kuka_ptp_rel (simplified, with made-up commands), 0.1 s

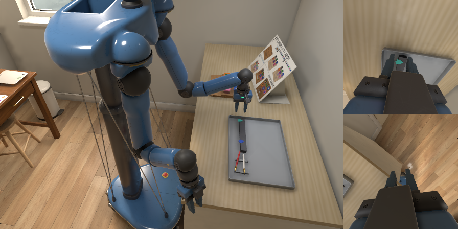R joints 40 -6 136 0 -114 0, 331 -427 960, 22 -18 -96, -64 -77 0, 28. L joints 0 16 102 0 -114 91, 526 216 915, 6 0 -100, 100 2 6, 35. Torso joints 697. Base. Camera 335 -897 1840, -14 73 -67, 99 17 -1

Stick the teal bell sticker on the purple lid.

R: PTP_REL {A1 0.00, A2 -0.04, A3 0.06, A4 0.00, A5 -0.01, A6 0.00}
L: PTP_REL {A1 -1.32, A2 0.81, A3 -2.50, A4 -0.01, A5 0.30, A6 1.35}
